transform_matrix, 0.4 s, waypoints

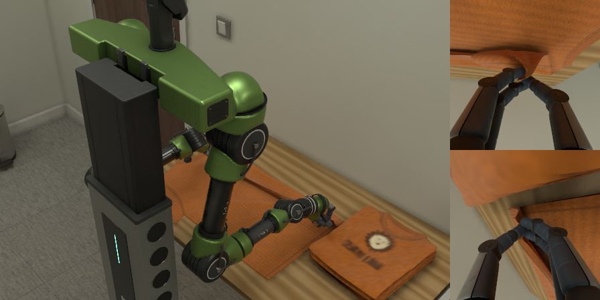R 498 -237 831, 60 1 -80, -78 23 -58, 0, tips 0 -6 146, 12 2 147, -12 6 147. L 419 267 878, 65 1 -76, -1 100 0, 0, tips 0 3 146, 12 -7 147, -12 1 146. Base. Camera -701 -1036 2109, 55 60 -58, 74 -67 0
right matrix: -0.183 -0.780 0.598 0.498 -0.973 0.233 0.005 -0.237 -0.143 -0.580 -0.802 0.831; gripper: 0.000; thumb: 0.000 -0.006 0.146; index: 0.012 0.002 0.147; middle: -0.012 0.006 0.147
left matrix: -0.757 -0.011 0.654 0.419 -0.009 1.000 0.007 0.267 -0.654 -0.001 -0.757 0.878; gripper: 0.000; thumb: 0.000 0.003 0.146; index: 0.012 -0.007 0.147; middle: -0.012 0.001 0.146
base: 0.000 0.000 0.000

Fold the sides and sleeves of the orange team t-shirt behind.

right matrix: -0.190 -0.752 0.631 0.489 -0.967 0.254 0.011 -0.238 -0.168 -0.608 -0.776 0.822; thumb: 0.000 0.023 0.127; index: 0.012 -0.020 0.134; middle: -0.012 -0.018 0.134
left matrix: -0.692 -0.014 0.721 0.392 -0.011 1.000 0.008 0.267 -0.721 -0.003 -0.692 0.846; thumb: 0.000 -0.026 0.127; index: 0.012 0.017 0.134; middle: -0.012 0.021 0.134
